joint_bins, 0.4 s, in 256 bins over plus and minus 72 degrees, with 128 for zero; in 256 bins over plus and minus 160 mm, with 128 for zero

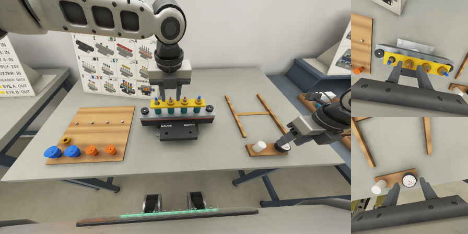R joints 118 104 -124 129 80 -88 27, 272 -403 59, 0 0 -100, 0 -100 0, 53. L joints 109 14 -102 98 103 -80 81, 413 -4 155, 8 0 -100, -1 -100 0, 38. Torso joints 389. Base. Head -3 52. Camera 115 -4 427, 61 -3 -79, -5 -100 0

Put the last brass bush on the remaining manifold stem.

128 128 129 128 129 127 128 123 136 145 131 139 135 121 122 88 126 128 128 128 128 128
